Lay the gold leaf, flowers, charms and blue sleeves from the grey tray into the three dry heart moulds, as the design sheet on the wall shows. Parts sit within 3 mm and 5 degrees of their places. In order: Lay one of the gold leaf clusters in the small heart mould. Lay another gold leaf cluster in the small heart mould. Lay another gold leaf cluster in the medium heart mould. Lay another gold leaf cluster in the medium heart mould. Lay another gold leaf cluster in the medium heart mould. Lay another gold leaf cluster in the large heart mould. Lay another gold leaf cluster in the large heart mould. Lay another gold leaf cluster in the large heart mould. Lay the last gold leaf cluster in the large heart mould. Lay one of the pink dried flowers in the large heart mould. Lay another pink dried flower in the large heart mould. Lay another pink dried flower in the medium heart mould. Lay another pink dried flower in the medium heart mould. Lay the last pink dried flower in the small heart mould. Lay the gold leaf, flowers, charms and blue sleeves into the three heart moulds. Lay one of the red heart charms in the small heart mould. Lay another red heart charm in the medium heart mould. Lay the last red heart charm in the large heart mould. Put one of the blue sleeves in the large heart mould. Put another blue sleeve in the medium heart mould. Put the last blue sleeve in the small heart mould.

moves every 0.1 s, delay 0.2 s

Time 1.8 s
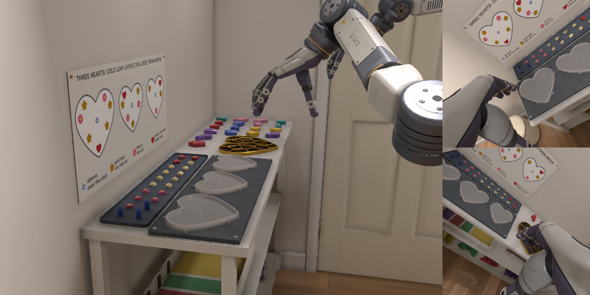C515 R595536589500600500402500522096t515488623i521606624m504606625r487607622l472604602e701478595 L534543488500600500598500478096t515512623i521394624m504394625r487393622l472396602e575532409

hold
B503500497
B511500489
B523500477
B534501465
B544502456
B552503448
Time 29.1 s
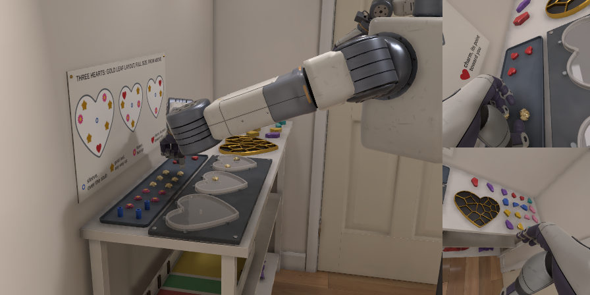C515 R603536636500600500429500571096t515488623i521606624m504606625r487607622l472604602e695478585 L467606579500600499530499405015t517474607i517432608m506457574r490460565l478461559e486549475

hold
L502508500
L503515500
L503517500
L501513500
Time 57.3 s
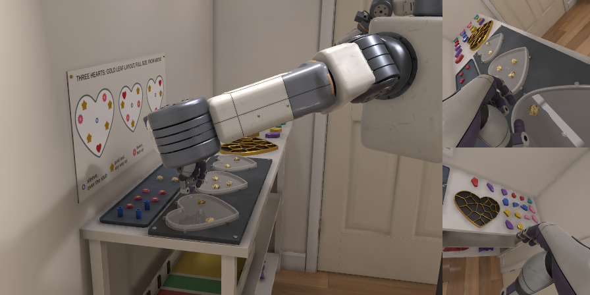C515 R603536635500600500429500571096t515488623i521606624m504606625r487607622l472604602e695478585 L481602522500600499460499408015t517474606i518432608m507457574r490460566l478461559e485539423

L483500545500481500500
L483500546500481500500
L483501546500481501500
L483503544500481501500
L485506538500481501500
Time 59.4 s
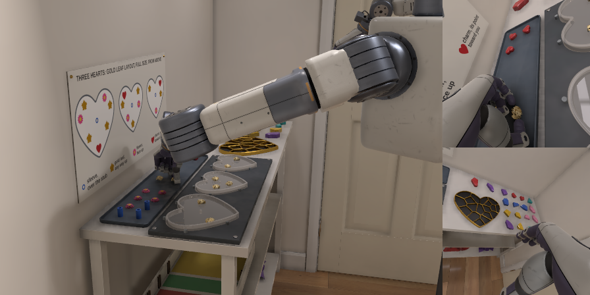C515 R602536636500600500429500571096t515488623i521606624m504606625r487607622l472604602e695478585 L464613566500600500530500405015t517474606i518432608m507457574r490460566l478461559e484550463

hold
Lt500495500i500504501
hold
Li500504501
Lt500498500i501505500
Li501505500
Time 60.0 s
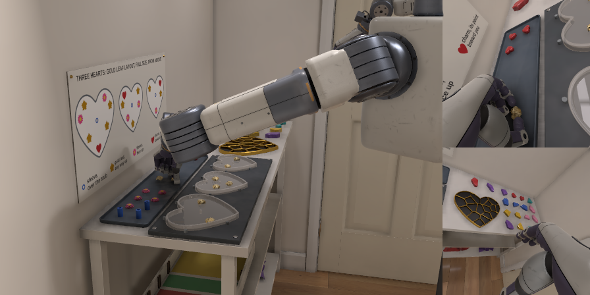C515 R603536635500600500429500571096t515488623i521606624m504606625r487607622l472604602e695478585 L464613566500600500530500405009t517470606i517435608m507457574r490460566l478461559e484550463

Lt500503500i501505500
Lt500501499i500501499m500500499
Lm500500498r500500498l500500499
L500500499t500498499i500501499m500500497l500500498
L500495499r500500497
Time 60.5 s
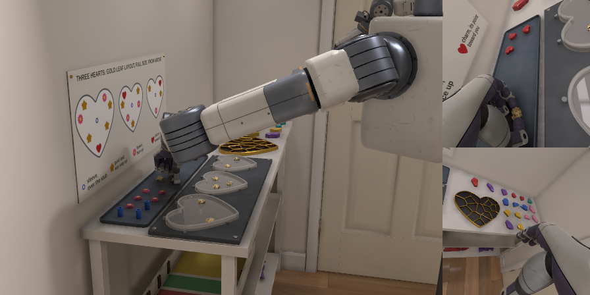C515 R603536635500600500429500571096t515488623i521606624m504606625r487607622l472604602e695478585 L464613566500600500530500405008t517471606i518439607m507457574r490460566l478461559e484550463

L500489499l501499498
L501481499m500500499
L505478492500498500500
L511478482500497500500
L517483470500497500500
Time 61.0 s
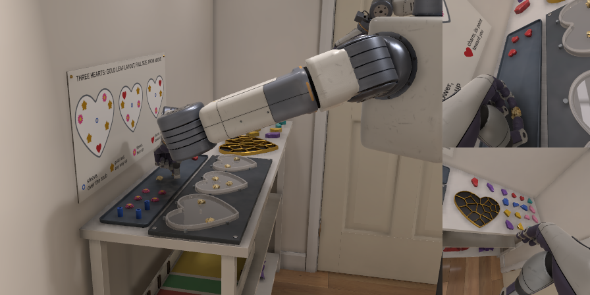C515 R602536636500600500429500571096t515488623i521606624m504606625r487607622l472604602e695478585 L465608565500600500530500405007t517470606i518439607m507457571r491460563l479460557e483548462

L522490461500497500500e497493460
L524497456500496500500e499492456
L526500455500496499500
L526501455500497499500
L526500455499497499500
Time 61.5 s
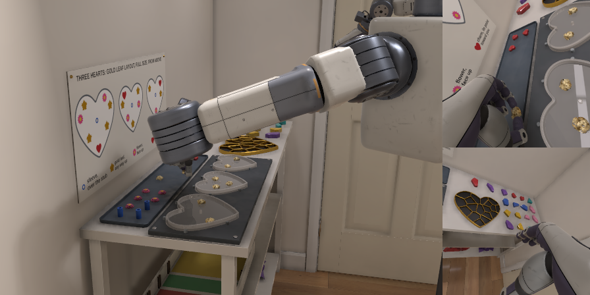C515 R602536635500600500429500570096t515488623i521606624m504606625r487607622l472604602e695478585 L475602547499600500537501407007t517470606i518439607m507457571r491460563l479460557e482544444

L525501455499497500500
L525501456500497500500
L524503459500497499500
L521505465500496499500
L515507474499497500500
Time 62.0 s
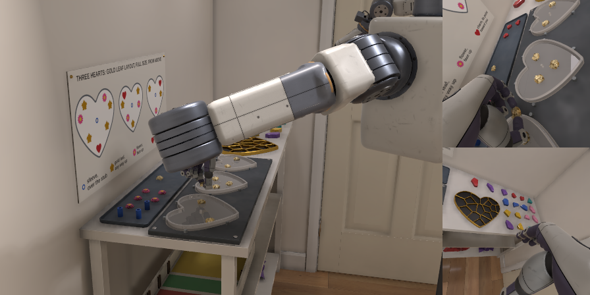C515 R603536635500600500429500570096t515488623i521606624m504606625r487607622l472604602e695478585 L489602524499600500542501409007t517470606i518439607m507457571r491460563l479460557e486541422

L510507482499498500500
L506505489
L503503495
hold
hold
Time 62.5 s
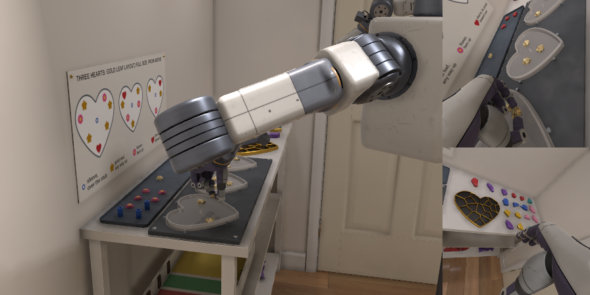C515 R603536635500600500429500571096t515488623i521606624m504606625r487607622l472604602e695478585 L495605513499600500546500411007t517470606i518439607m507457571r491460563l479460557e490537411

hold
L500506501500495499500
L500511501500491499500
L501512500500493500500
L500509500500497501500
L500507500
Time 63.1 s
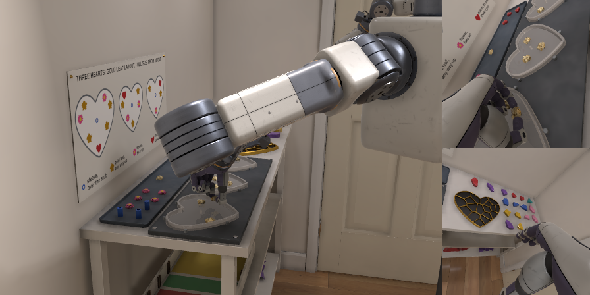C515 R603536635500600500429500571096t515488623i521606624m504606625r487607622l472604602e695478585 L495607513501600500552499414007t517470606i518439607m507457571r491460563l479460557e490539412

L500504500
Li500501500
Lt500501500i500499500
Lt500503501i500497500
hold
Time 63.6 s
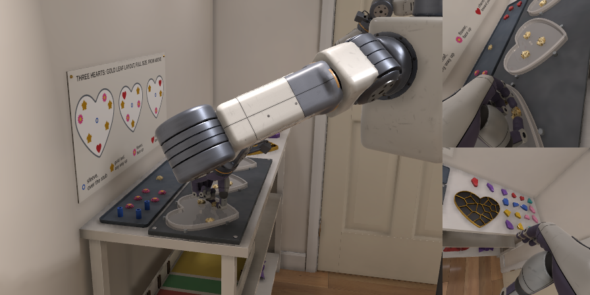C515 R603536635500600500429500571096t515488623i521606624m504606625r487607622l472604602e695478585 L496610513500600500554500416007t517470606i518439607m507457571r491460563l479460557e490541413

Lt500501500
Li499498500m500500502r500500502l500500501
L500496500m500500503l500500502
L499491501t500502500i499497500
L497485504i500497500r500500502e496491502
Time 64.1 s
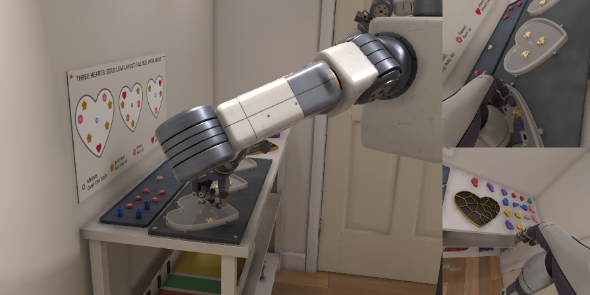C515 R603536635500600500429500571096t515488623i521606624m504606625r487607622l472604602e695478585 L495610513500600500554500416011t517472606i518435607m507457572r491460564l479460557e490541413

L494481509500502500500l500501501e495492505
L485483520500504500500e493498513
L476490531500505499500e491505523
L469495540500505500500m499500501e489508532
L466498544500505500500
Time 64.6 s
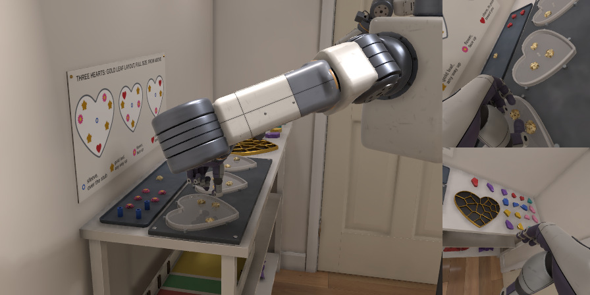C515 R603536635500600500429500571096t515488623i521606624m504606625r487607622l472604602e695478585 L491603519500600500551500414015t517474606i517432607m507457574r491460566l479461559e488539415

L466500544500505500500
L467500544501505500500
L466500544501505501500
L466500544500505501500
L466500544500505500500e496501546
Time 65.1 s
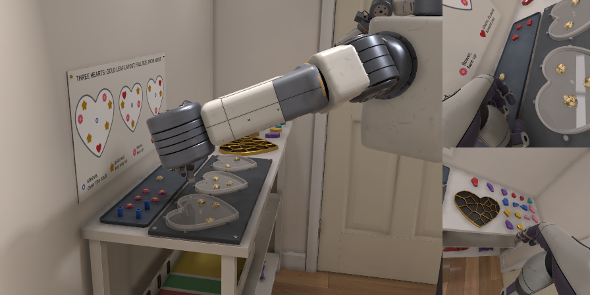C515 R603536635500600500429500571096t515488623i521606624m504606625r487607622l472604602e695477585 L473602541501600500542499409015t517474606i518432607m506457574r491460566l479461559e483543435

L467502543501505500500e498499546
L470505538501505501500
L475508532500504501500
L482509522500503501500
L488509514501503501500
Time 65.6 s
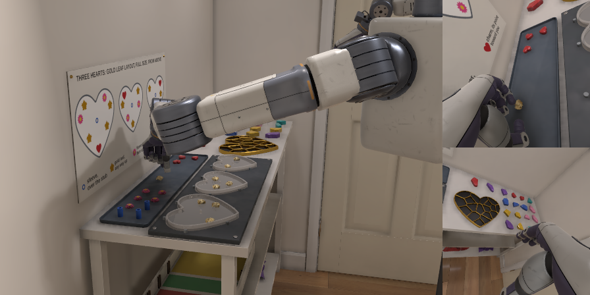C515 R602536636500600500429500571096t515488623i521606624m504606625r487607622l472604602e695478585 L456603563501600500533499406015t517474606i518432607m506457574r491460566l479461559e482544459

L494506506
hold
L500500500
hold
L500501500
L501507500
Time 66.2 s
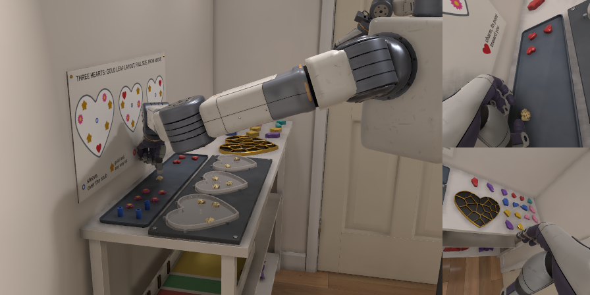C515 R603536635500600500429500571096t515488623i521606624m504606625r487607622l472604602e695478585 L452606568500600500530500405015t517474606i518432607m506457574r491460566l479461559e483546468

L502514500
L502516501
L501514501
L500509500
L500505499
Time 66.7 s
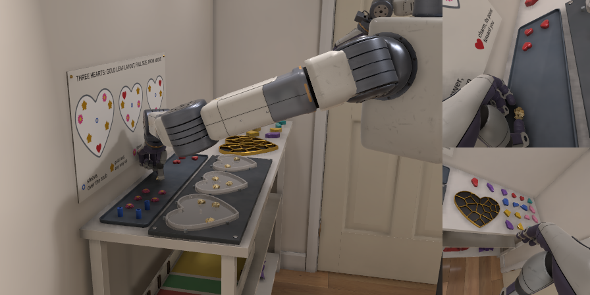C515 R602536635500600500429500571096t515488623i521606624m504606625r487607622l472604602e695478585 L453611569500600500530500405015t517474606i518432607m506457574r491460566l479461559e484548469

L500502500
hold
L500501500
Lt500495500i500504501
hold
Li500505500
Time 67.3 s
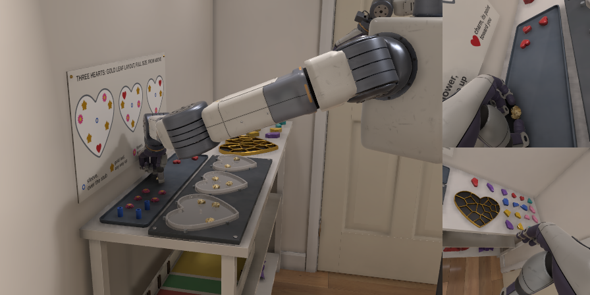C515 R603536635500600500429500571096t515488623i521606624m504606625r487607622l472604602e695478585 L452613569500600500530500405015t517474606i518432607m506457574r491460566l479461559e485549469

Li500505500
Lt500499500i500505500
Lt500499500i500505500
Li500501500
Lt500501499i500501499m500499499r499500499l500500499
